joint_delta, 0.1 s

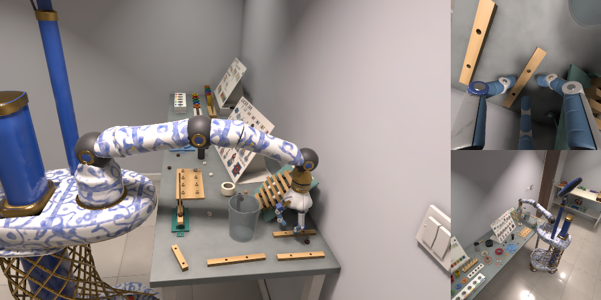R joints 14 68 9 42 -9 71 -98, 692 -121 39, 0 0 -100, -2 100 0, 40, tips 0 -28 146, 25 14 146, -24 14 146. Torso joints 573. Base. Camera 323 -852 701, 15 88 -45, 99 -14 5

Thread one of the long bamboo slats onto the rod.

R503511499513498476497493t500505498i494497498m506497498 B500500500
